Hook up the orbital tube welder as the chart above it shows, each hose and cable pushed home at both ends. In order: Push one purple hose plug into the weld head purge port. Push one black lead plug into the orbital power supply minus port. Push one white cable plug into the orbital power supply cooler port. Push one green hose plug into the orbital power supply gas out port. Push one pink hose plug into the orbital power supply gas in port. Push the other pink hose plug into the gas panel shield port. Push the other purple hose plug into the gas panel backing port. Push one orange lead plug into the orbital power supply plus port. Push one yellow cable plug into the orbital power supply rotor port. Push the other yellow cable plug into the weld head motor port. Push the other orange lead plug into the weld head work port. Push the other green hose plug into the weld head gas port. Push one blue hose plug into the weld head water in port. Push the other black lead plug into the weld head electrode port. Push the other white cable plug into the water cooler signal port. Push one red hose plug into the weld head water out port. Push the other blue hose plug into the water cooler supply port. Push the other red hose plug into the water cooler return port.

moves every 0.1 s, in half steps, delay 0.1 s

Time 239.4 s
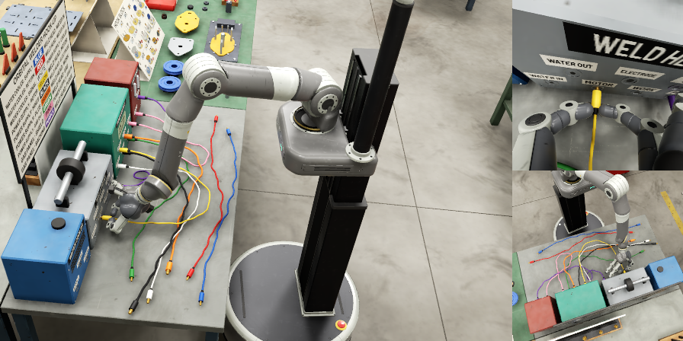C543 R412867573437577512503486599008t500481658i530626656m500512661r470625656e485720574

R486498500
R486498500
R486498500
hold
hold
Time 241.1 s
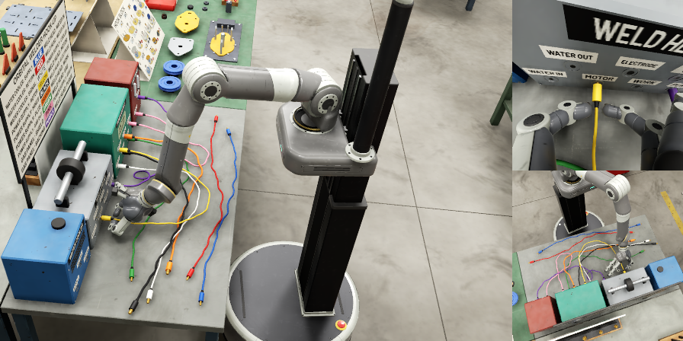C543 R414868572436575515507486599016t500479658i530625657m500518661r470625656e485722572

Rt500504500m500495500
Rt500505500m500495500
R500502500m500495500r500501500
Rt500504500m500495500
Rt500504500m500495500
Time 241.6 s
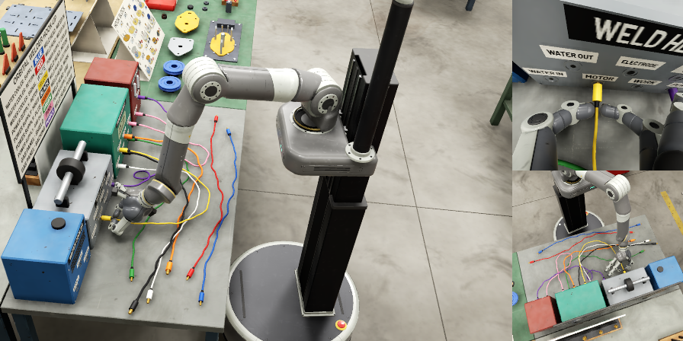C543 R414869572436575515507486599006t500484658i530625657m500513660r470625656e485722571

Rt500504500m500495500
Rt500500499m500499499
R500498500t500503497i500498501m500494496r500498502
R498496500t500504497i500497503m500493496r500497503
R496496502t500504498i500496503r500497503
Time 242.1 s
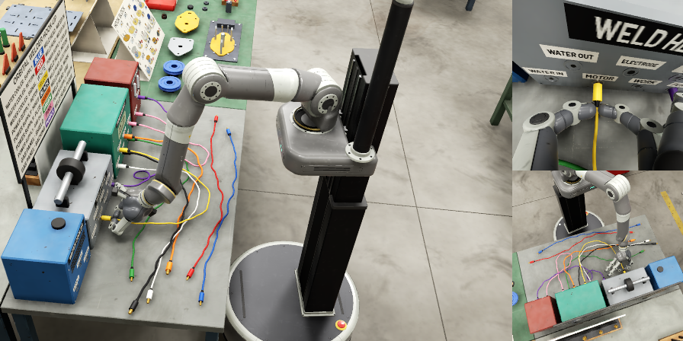C543 R414868572436575515507486599001t500486658i530623658m500510660r470624658e485722571

R492494502i500495504r500497502
R486494502t500504498m500493497r500497502
R480494504i500495504m500492496
R476496504t500505497m500491496r500501499
R472496504t500506497i500496503m500490495
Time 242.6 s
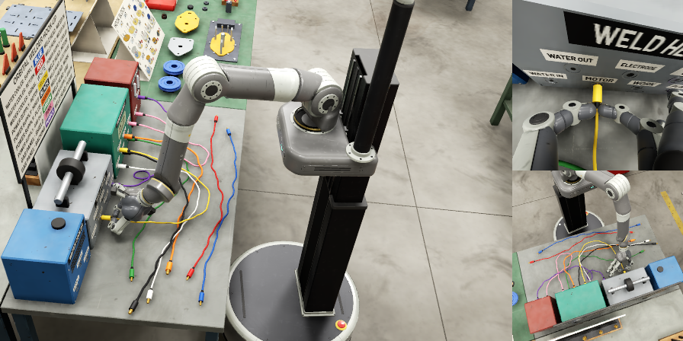C543 R414868572436576515507486599001t500486658i530617663m500510660r470615665e486721572

R468496506
R470496506t500507497i500497502m500489494r500503497
R472494506
Ri500497502m500487494r500503498
hold
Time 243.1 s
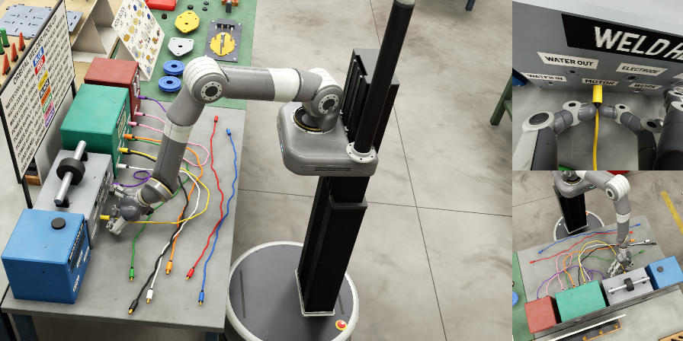C543 R412868572436576514506486599002t500486657i530613666m500511660r470613667e485722572

Rt500508497i500497502m500485493r500504497
Rt500508496
R474494506t500503498i500502499m500492495r500503497
R476492506t500493500i500510493m500506499r500505496
R482488504t500486502i500513490m500515500r500506495
R490478504t500485504i500511491m500517502
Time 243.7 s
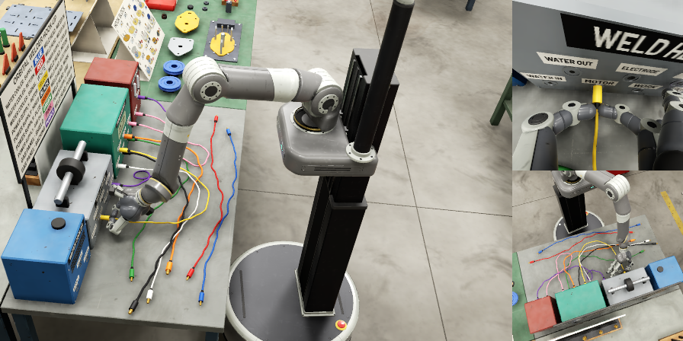C543 R412868572436576514506486599002t500485656i530614666m500511659r470615665e485722572

R504454500t500484505r500505496
R524442498502500500500t500492501m500505500r500505496
R534446494502488506500t500498499m500501500r500505496
R538464492502476510500t500501499r500503497
R534478490502470514500
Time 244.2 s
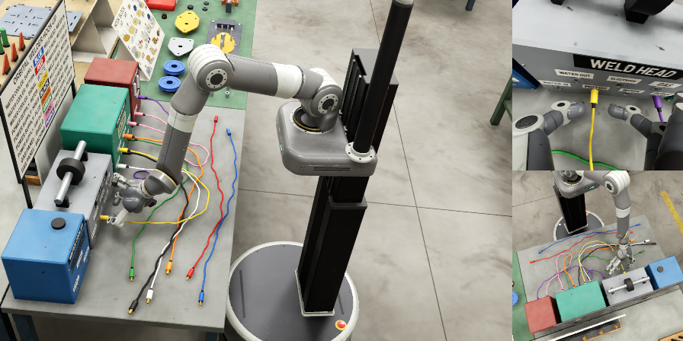C543 R416857572433574513503485599034t500470658i530625657m500527660r470622659e489711573

R534486488500468516500t500501500
R536492482498468516500r500501499
R538496482498466516500
R538500480498466514500
R540504480496466512500
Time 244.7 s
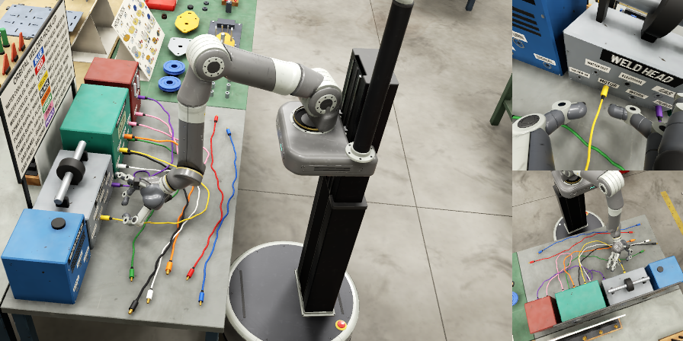C543 R425852568423564492476483596032t500471658i530625657m500527660r470624657e486710581

R542506476496464512500
R542506476496464510500
R544510474496464506500e486524518
R546512472496464502500e488522514
R546514470498464500500e492518506
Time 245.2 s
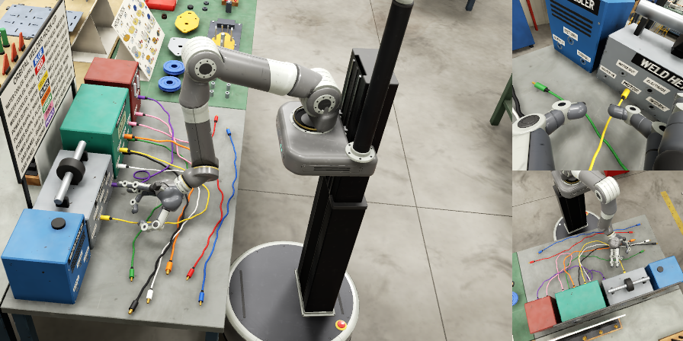C543 R437853560425556465448482583032t500471658i530625657m500527660r470624657e482716587

R546514472500464498500e496514500
R546516470502464496500e498508496
R544516468504464494500e502502486
R542518470506464492500e508498472
R542518470508466490500e510496470
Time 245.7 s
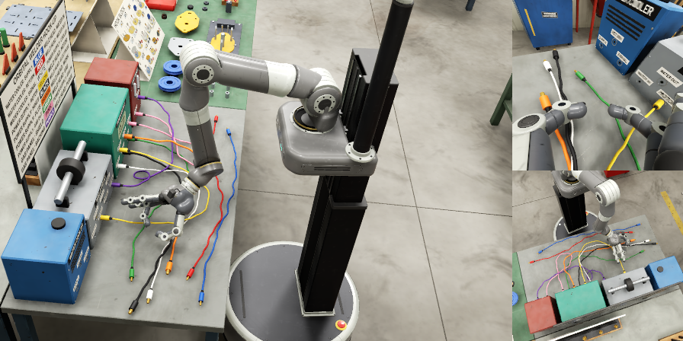C543 R450857551442558443422482561032t500471658i530625657m500527660r470624657e481719586

R540518468512466490500e514492466
R538518470514468492500e516492460
R536520472514468492500e518494456
R532518474514468492500
R526516478514472494500
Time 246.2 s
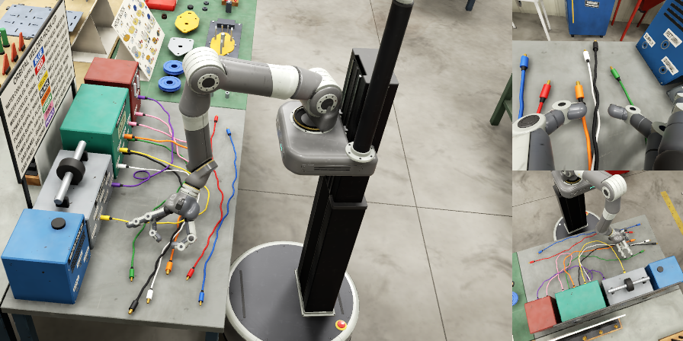C543 R462863543467568435406484531032t500471658i530625657m500527660r470624657e485718576

R518514484512476496500
R512514490508482496500
R508512494504490498500
hold
hold
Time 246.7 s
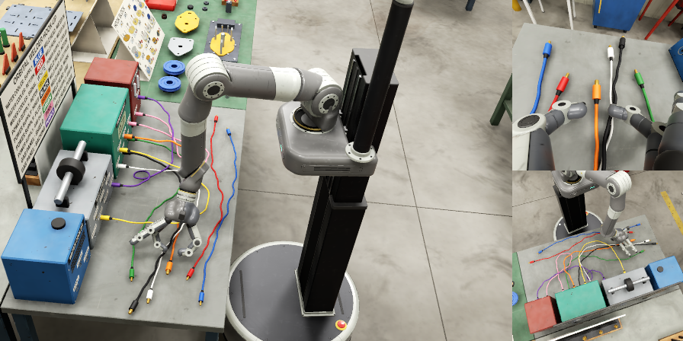C543 R467867539482575436402486510032t500471658i530625657m500527660r470624657e488718570

hold
R498508488500498498500t500505500m500495500
R496516476500496498500
R496524474500494500500m500495500
R498528478500492500500t500503500m500495500e498532484
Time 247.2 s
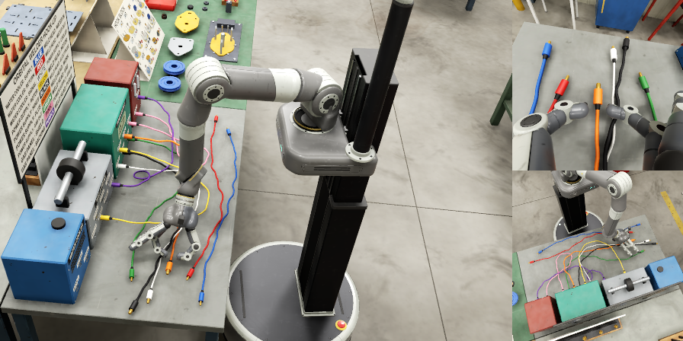C543 R466870535485575436401487508025t500475658i530625657m500523660r470624657e488720568

R498526486t500503500m500495500
R498518494t500503500m500495500
R500508498t500504500m500495500
Rm500495500
Rt500503501m500495500
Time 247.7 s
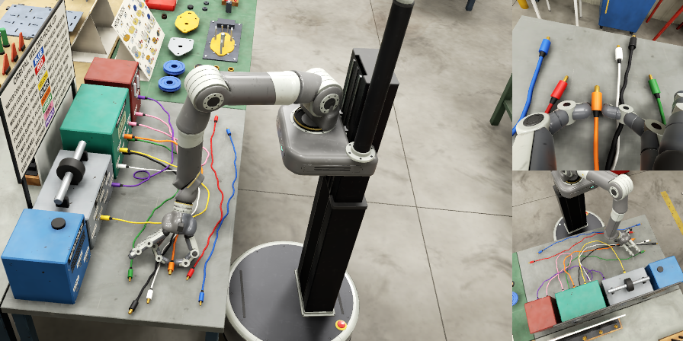C543 R466874533487575435401486505014t500479657i530625657m500516660r470626656e487725566

Rt500501499i500499501m500495497r500498502
Rt500508496i500495505m500484491r500493506
Rt500515492i500493506m500475484
Rt500517491i500492506m500474482r500493506
Ri500491507m500474482r500493506
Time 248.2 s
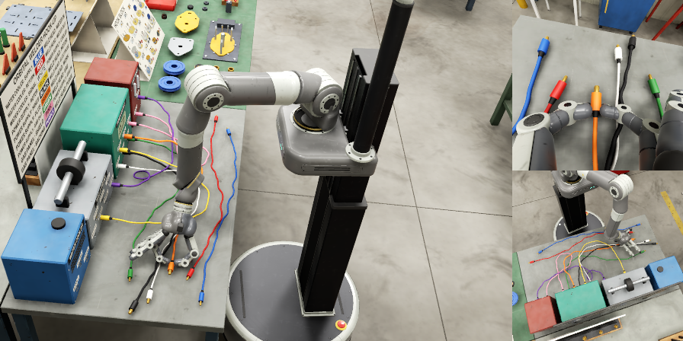C543 R466874533486575435401486505010t500479657i530618663m500513660r470624657e487725566

Rt500518490i500494504m500473482r500493506
Ri500497502r500493506
Ri500499500r500493506
hold
R502508500498500498500
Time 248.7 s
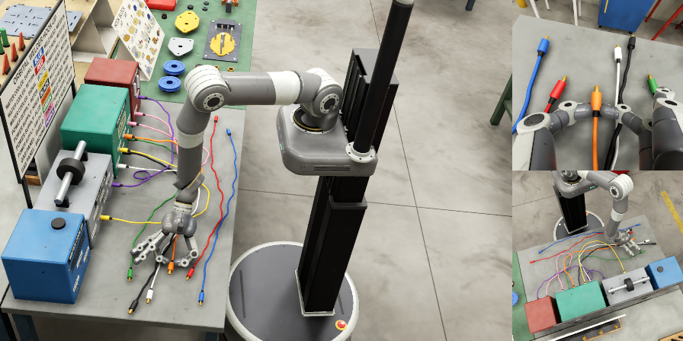C543 R466874533486575435401486505010t500480657i530604673m500513660r470623658e487725566

hold
hold
Rt500518490i500507496m500472481r500503497
hold
hold
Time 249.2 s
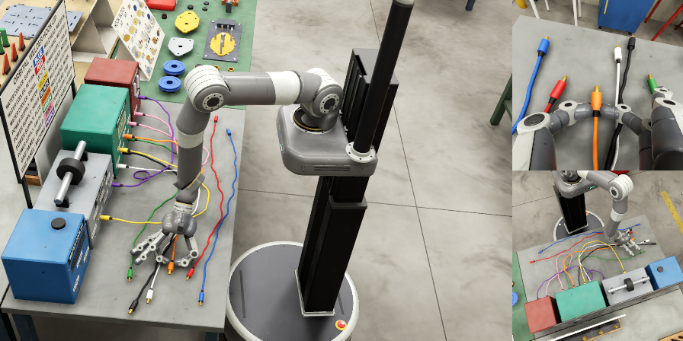C543 R466874533486575435401486505010t500480657i530604673m500514660r470624657e487725566

Ri500506496
Ri500506496
Ri500506496
Ri500506495
Ri500506495
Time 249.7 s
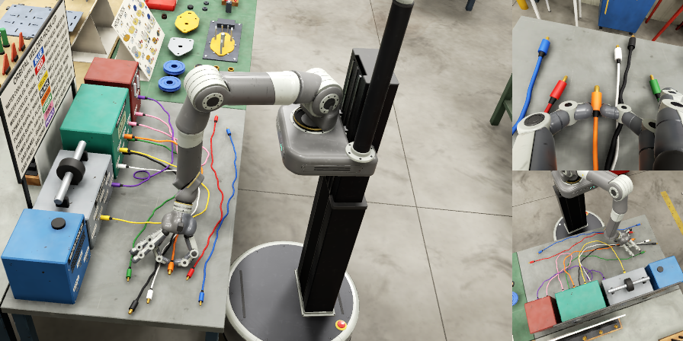C543 R466874533486575435401486505010t500480657i530612668m500514660r470626655e487725566

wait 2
R500492500
R498472502
R492440512500502500500e516442508
R486416522498506500500e520424518
R480420530494516502500e512434534
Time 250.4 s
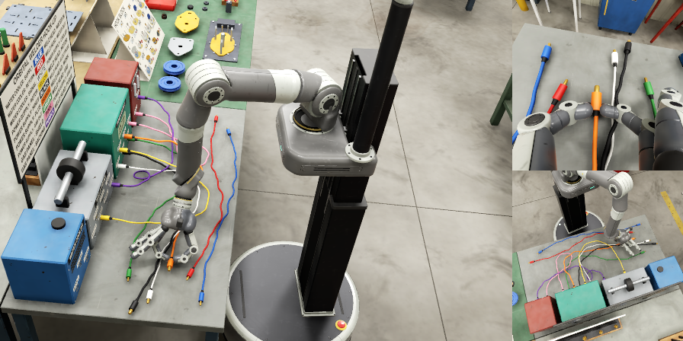C543 R465867534486575435401486506010t500480658i530612667m500513661r470626655e489718567

R476438540488528504500e502454544
R476454546486534506500
R476464546484534506500
R478474548486534506500
R476480552488534508500
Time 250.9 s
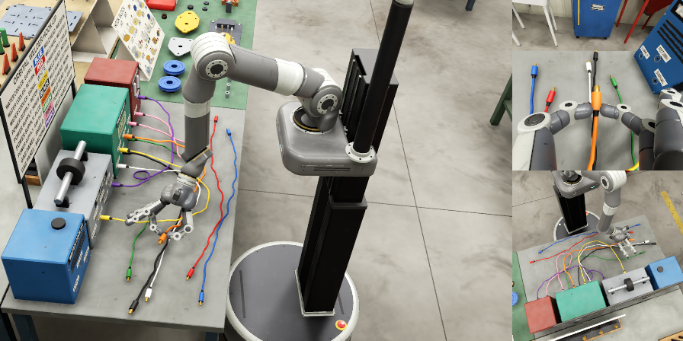C543 R459851544466567434407485532010t500480658i530612667m500513661r470626655e489706579

R476486552488534508500e482512540
R476492554490536508500
R476496554494536508500
R474500554496536506500
R474504554498536502500
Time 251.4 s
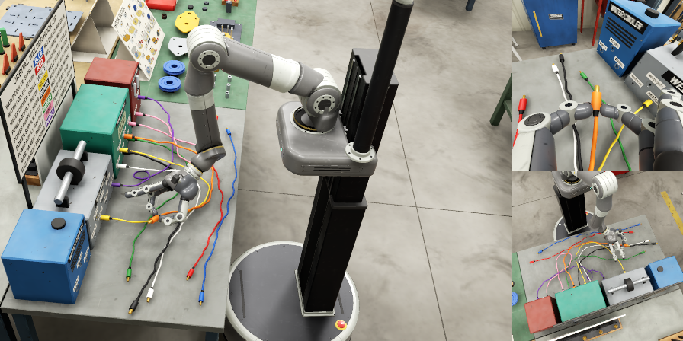C543 R451847559441558444424483563010t500480658i530612667m500513661r470626655e485708590

R472506552500538502500e492512512
R472510550502538500500e496510500
R472516548502536496500e498506496
R470518546502536492500
R468520544504536490500
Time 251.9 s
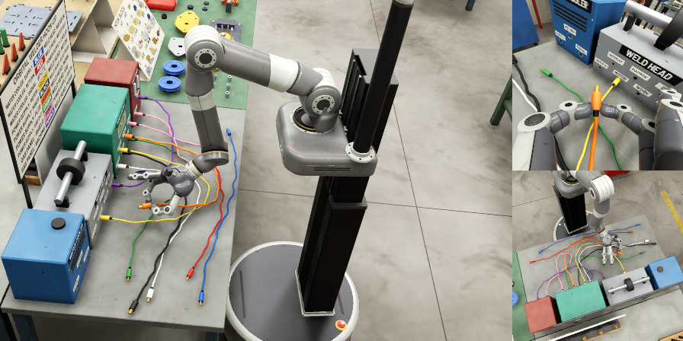C543 R443849574425558468450483585010t500480658i530612667m500513661r470626655e483711594

R468522540504536488500
R466524536504534486500
R464528532504534484500
R462530530504534482500
R460530524502534482500
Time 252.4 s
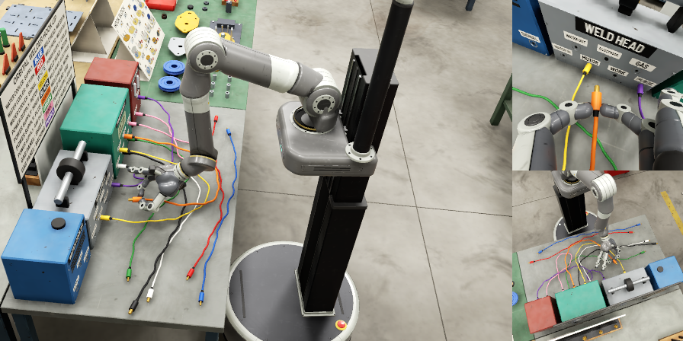C543 R433856586427568495480485597010t500480658i530612667m500513661r470626655e484710590

R456532520500532482500
R452534516500524486500
R450530512500518492500
R460524506500510496500
R472512502e496518488
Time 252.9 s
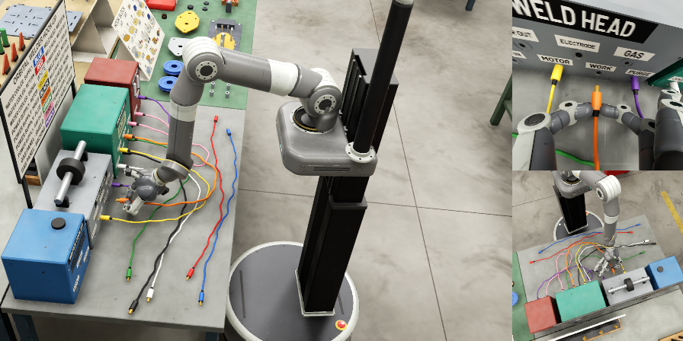C543 R421866592437577513503486599010t500480658i530612667m500513661r470626655e483715585

R488506502
hold
hold
hold
R492496500
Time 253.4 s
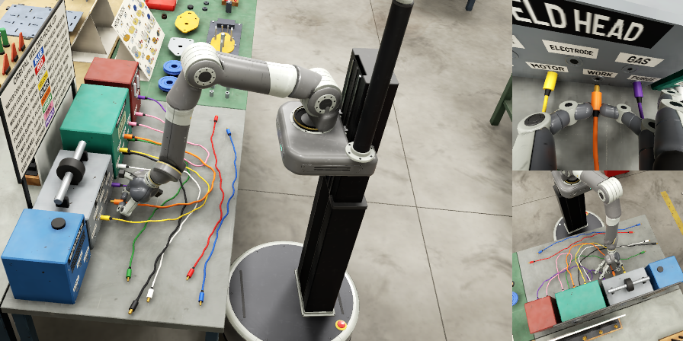C543 R417868592438577513504486599010t500480658i530612667m500513661r470626655e482718583

R484496500500502498500
R482496500500504498500
R486498500
R488500500
R488500500
